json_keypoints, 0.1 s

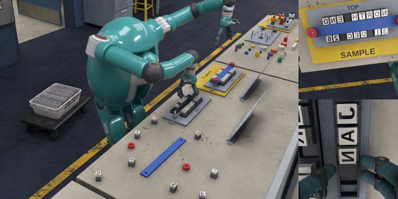R 344 117 39, 0 0 -100, -97 -25 0, 33, tips 0 -26 146, 12 24 147, -12 24 146. L 276 517 248, 1 0 -100, 3 -100 0, 126, tips 0 75 145, 12 -74 147, -12 -74 147. Base. Camera 1284 -1199 954, -58 63 -51, 72 70 4
{"right": {"points": [344.1, 117.8, 159.2, 369.5, 124.0, 39.1, 318.3, 110.9, 39.3], "thumb": [0.0, -25.6, 146.0], "index": [11.5, 24.3, 146.6], "middle": [-11.5, 24.3, 146.4]}, "left": {"points": [275.2, 516.7, 368.0, 277.8, 443.7, 248.1, 273.9, 589.7, 248.0], "thumb": [0.0, 75.1, 145.4], "index": [11.5, -74.1, 146.5], "middle": [-11.5, -74.1, 146.5]}, "base": [0.0, 0.0, 0.000]}

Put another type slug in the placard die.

{"right": {"points": [344.1, 117.8, 174.2, 369.5, 124.0, 54.1, 318.2, 110.9, 54.3], "thumb": [0.0, -25.2, 146.0], "index": [11.5, 24.7, 146.6], "middle": [-11.5, 24.4, 146.4]}, "left": {"points": [275.3, 516.8, 367.9, 277.9, 443.7, 247.9, 274.1, 589.8, 247.9]}, "base": [0.1, -0.1, 0.000]}
